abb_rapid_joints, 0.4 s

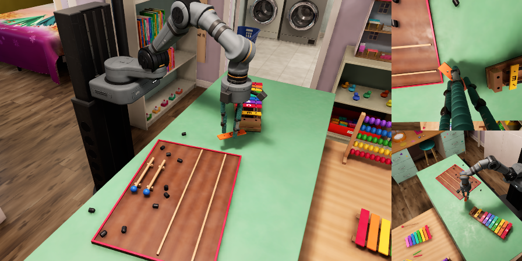R joints -14 30 36 80 -22 75 94, 621 -82 75, 1 -1 -100, -75 66 -1, 38. Torso joints 700. Base. Camera 877 -885 665, -36 73 -58, 89 46 2
MoveAbsJ [-13.6,29.6,35.9,79.6,-21.5,75.4,94.2], vmax, fine, tool0;
g_MoveTo 37.5;
Set_torso [700.0];
Set_base [0.0,0.0,0.0];

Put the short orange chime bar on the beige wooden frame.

MoveAbsJ [-19.8,25.1,33.6,82.8,-20.8,74.8,89.6], vmax, fine, tool0;
g_MoveTo 30.6;
Set_base [0.0,-0.2,0.0];
